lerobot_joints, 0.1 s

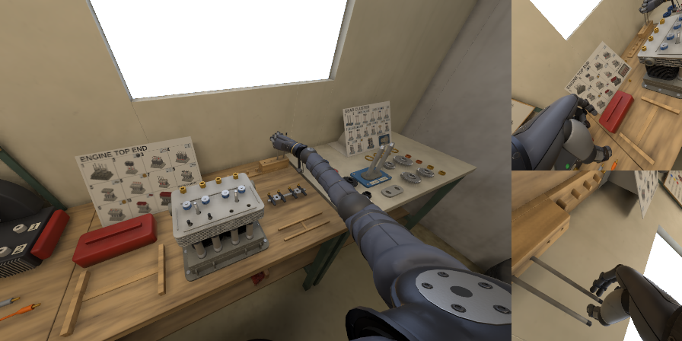R joints 51 35 -27 42 -43 24 -4, 816 -462 203, 91 -41 0, 41 91 0, 20, tips 15 29 125, 24 64 126, 7 65 126, -10 40 66, -21 40 59. L joints 99 83 -74 110 98 -77 4, 470 371 351, -1 0 -100, -91 42 1, 43, tips 15 -7 125, 15 -87 126, 6 -43 74, -10 -40 66, -21 -39 60. Torso joints 683. Base. Head -23 39. Camera 129 -34 626, 72 -31 -63, -39 -92 0
{"right_j1.pos": 50.8, "right_j2.pos": 35.2, "right_j3.pos": -26.6, "right_j4.pos": 41.8, "right_j5.pos": -43.5, "right_j6.pos": 23.8, "right_j7.pos": -4.4, "right_grip.pos": 21, "right_thumb_x.pos": 14.9, "right_thumb_y.pos": 29.0, "right_thumb_z.pos": 124.7, "right_index_x.pos": 24.0, "right_index_y.pos": 64.1, "right_index_z.pos": 125.6, "right_middle_x.pos": 6.6, "right_middle_y.pos": 64.7, "right_middle_z.pos": 125.5, "right_ring_x.pos": -9.6, "right_ring_y.pos": 40.3, "right_ring_z.pos": 65.7, "right_little_x.pos": -21.1, "right_little_y.pos": 39.8, "right_little_z.pos": 59.0, "left_j1.pos": 99.5, "left_j2.pos": 83.1, "left_j3.pos": -73.5, "left_j4.pos": 110.1, "left_j5.pos": 97.9, "left_j6.pos": -77.2, "left_j7.pos": 4.5, "left_grip.pos": 44, "left_thumb_x.pos": 15.0, "left_thumb_y.pos": -7.3, "left_thumb_z.pos": 124.5, "left_index_x.pos": 15.2, "left_index_y.pos": -86.6, "left_index_z.pos": 125.7, "left_middle_x.pos": 6.0, "left_middle_y.pos": -43.3, "left_middle_z.pos": 74.3, "left_ring_x.pos": -9.7, "left_ring_y.pos": -40.2, "left_ring_z.pos": 65.7, "left_little_x.pos": -21.5, "left_little_y.pos": -38.7, "left_little_z.pos": 59.5, "t1.pos": 682.7, "forward.pos": 0.0, "left.pos": 0.0, "turn_left.pos": 0.0, "pan.pos": -23.1, "tilt.pos": 38.8}

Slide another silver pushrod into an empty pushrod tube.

{"right_j1.pos": 49.4, "right_j2.pos": 36.2, "right_j3.pos": -26.9, "right_j4.pos": 44.5, "right_j5.pos": -43.4, "right_j6.pos": 22.5, "right_j7.pos": -3.2, "right_grip.pos": 14, "right_thumb_x.pos": 14.9, "right_thumb_y.pos": 34.0, "right_thumb_z.pos": 124.7, "right_index_x.pos": 24.0, "right_index_y.pos": 59.1, "right_index_z.pos": 125.7, "right_middle_x.pos": 6.6, "right_middle_y.pos": 59.7, "right_middle_z.pos": 125.5, "right_ring_x.pos": -9.6, "right_ring_y.pos": 40.3, "right_ring_z.pos": 66.0, "right_little_x.pos": -21.3, "right_little_y.pos": 38.8, "right_little_z.pos": 59.9, "left_j1.pos": 99.5, "left_j2.pos": 83.1, "left_j3.pos": -73.5, "left_j4.pos": 110.2, "left_j5.pos": 97.9, "left_j6.pos": -77.3, "left_j7.pos": 4.5, "left_grip.pos": 44, "left_thumb_x.pos": 15.3, "left_thumb_y.pos": -7.1, "left_thumb_z.pos": 124.7, "left_index_x.pos": 15.2, "left_index_y.pos": -86.8, "left_index_z.pos": 125.7, "left_middle_x.pos": 6.0, "left_middle_y.pos": -43.3, "left_middle_z.pos": 73.6, "left_ring_x.pos": -9.8, "left_ring_y.pos": -39.5, "left_ring_z.pos": 64.9, "left_little_x.pos": -21.3, "left_little_y.pos": -38.6, "left_little_z.pos": 59.5, "t1.pos": 682.7, "forward.pos": 0.0, "left.pos": 0.0, "turn_left.pos": 0.0, "pan.pos": -23.0, "tilt.pos": 38.9}
